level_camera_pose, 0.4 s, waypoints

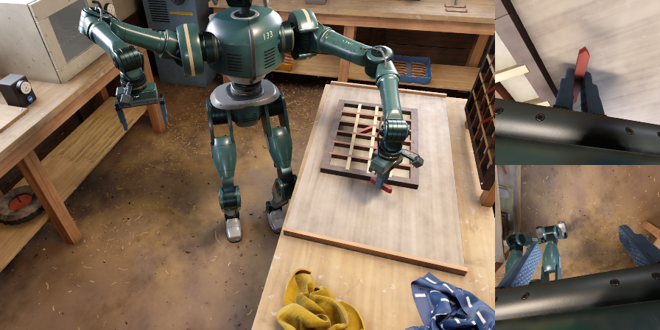R -345 645 935, 0 100 0, -98 0 -20, 110. L 386 859 849, 0 100 -1, -76 0 -65, 11. Base. Camera 1715, -3 67 75, 100 5 0
R414661484500600500402500480110 L597715462500600499424500435011 B500500500

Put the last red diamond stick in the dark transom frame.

L597708502500600500415500447000
